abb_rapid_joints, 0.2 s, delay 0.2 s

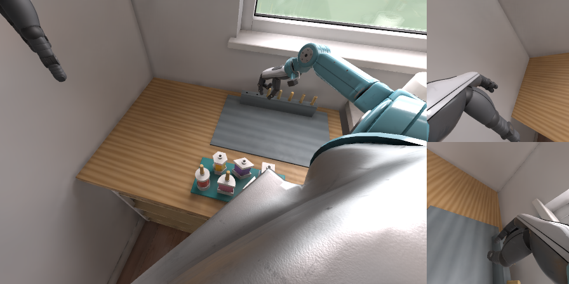R joints -7 63 15 79 79 -56 -26, 402 -588 171, 0 2 -100, 100 8 1, 11, tips 15 29 124, 15 65 125, 6 44 74. L joints 104 5 -70 88 63 -105 74, 472 -27 499, 0 0 -100, -100 0 0, 96, tips 15 12 123, 21 -106 124, 4 -106 125. Torso joints 473. Base. Head -40 54. Camera 81 -47 661, 45 -38 -81, -64 -77 0
T_ROB_R: MoveAbsJ [-7.1,62.8,15.1,79.3,79.1,-55.5,-25.6], vmax, fine, tool0;
T_ROB_R: g_MoveTo 10.6;
T_ROB_R: Set_thumb [14.7,29.0,123.9];
T_ROB_R: Set_index [14.9,65.3,125.3];
T_ROB_R: Set_middle [6.3,43.9,74.4];
T_ROB_L: MoveAbsJ [103.8,5.5,-69.5,87.9,63.4,-105.3,74.3], vmax, fine, tool0;
T_ROB_L: g_MoveTo 96.0;
T_ROB_L: Set_thumb [15.2,12.0,123.1];
T_ROB_L: Set_index [21.2,-105.7,124.2];
T_ROB_L: Set_middle [4.1,-106.2,125.3];
Set_torso [473.4];
Set_base [0.0,0.0,0.0];
Set_head [-39.9,53.9];

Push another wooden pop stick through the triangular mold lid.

T_ROB_R: MoveAbsJ [13.5,60.6,1.3,62.6,60.4,-51.1,-3.1], vmax, fine, tool0;
T_ROB_R: g_MoveTo 10.1;
T_ROB_R: Set_thumb [15.0,29.5,123.9];
T_ROB_R: Set_index [15.3,65.0,125.2];
T_ROB_R: Set_middle [6.2,43.5,73.8];
Set_head [-39.7,53.8];
